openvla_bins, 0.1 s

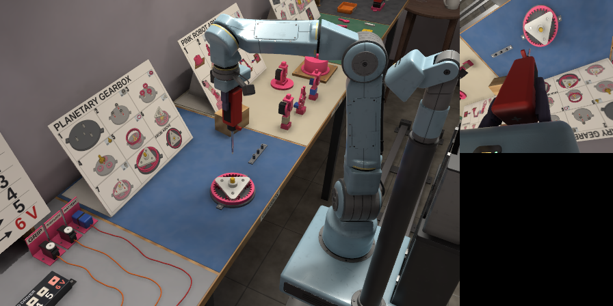R -8 -129 1165, 1 79 61, -65 47 -60, 41. Base. Camera 900, -1 -78 -62

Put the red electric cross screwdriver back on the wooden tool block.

128 115 144 128 128 128 113 128 128 128
